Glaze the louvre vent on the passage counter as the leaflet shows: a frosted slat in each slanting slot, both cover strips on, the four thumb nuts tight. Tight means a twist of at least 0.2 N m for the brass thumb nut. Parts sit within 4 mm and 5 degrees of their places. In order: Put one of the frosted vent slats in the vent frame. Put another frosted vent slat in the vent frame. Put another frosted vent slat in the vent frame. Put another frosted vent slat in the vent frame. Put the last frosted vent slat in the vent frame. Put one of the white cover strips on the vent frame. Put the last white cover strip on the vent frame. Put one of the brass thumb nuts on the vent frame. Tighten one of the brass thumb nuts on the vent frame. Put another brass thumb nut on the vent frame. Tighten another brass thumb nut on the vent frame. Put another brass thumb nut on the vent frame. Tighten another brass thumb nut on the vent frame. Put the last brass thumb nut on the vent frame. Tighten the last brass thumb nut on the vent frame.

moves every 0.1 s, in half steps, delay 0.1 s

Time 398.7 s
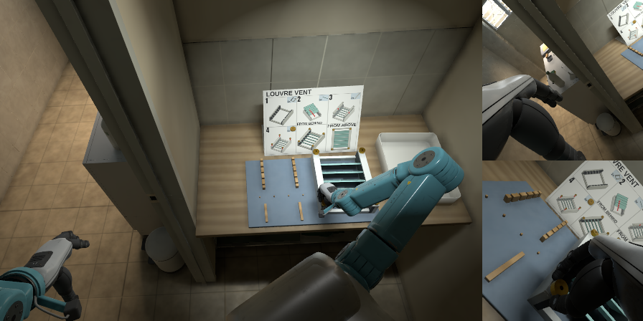C556 R570781392500600500482500598023t509527624i523562625m504568625e616673357 L419654291500600500518500402096t515512623i521394624m504394625e414667231

Rt505496500i498508500m500505500
Ri498502500m500499500
Rt503500500
hold
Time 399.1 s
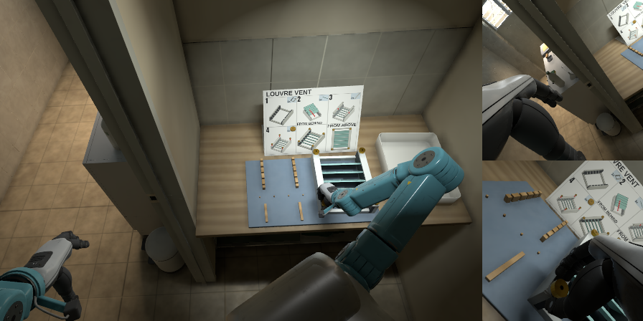C556 R570781392500600500482500598036t513522624i521572625m504574625e616673357 L419654291500600500518500402096t515512623i521394624m504394625e414667231

Rt501500501
hold
hold
R506502502
R509502504500492500500
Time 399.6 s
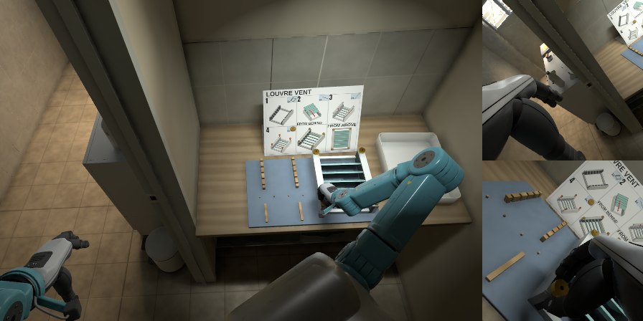C556 R570781392500600500482500598034t515522625i521571625m504571625e616673357 L419654291500600500518500402096t515512623i521394624m504394625e414667231

R507500505502456501500
R502498504502416501500
R502498501500398500500
R504500498500396497500t500501500
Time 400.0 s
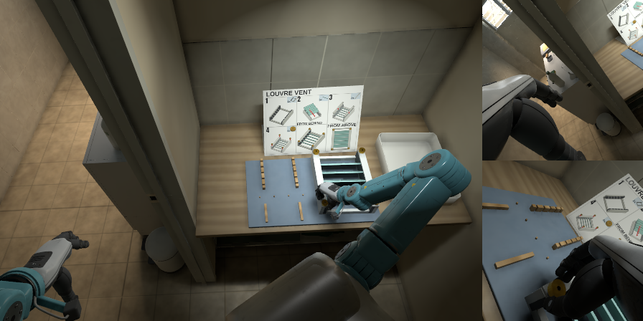C556 R571781393499600501444499583034t515522625i521571625m504571625e618672354 L419654291500600500518500402096t515512623i521394624m504394625e414667231

R504502498501394498500t501504499
R501502498500394500500t500501500e539576483
R500500500499426502500t500503499
R497498500499470502500t501506499i500497500m500499500
